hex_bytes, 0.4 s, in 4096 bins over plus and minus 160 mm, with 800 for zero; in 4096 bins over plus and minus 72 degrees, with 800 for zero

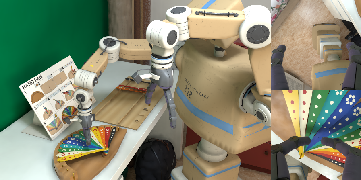R -214 877 1206, -1 100 -1, -30 0 95, 19, tips 0 -18 130, 0 18 130. L 71 510 851, 0 100 0, -44 0 90, 126, tips 0 75 146, 0 -74 147. Base. Camera 1678, 0 46 89, 100 0 0

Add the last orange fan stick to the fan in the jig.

4ABCCF7CE8027FF8DDD928008008008008008007FE80C7FE800800800000800800800800800800800800800
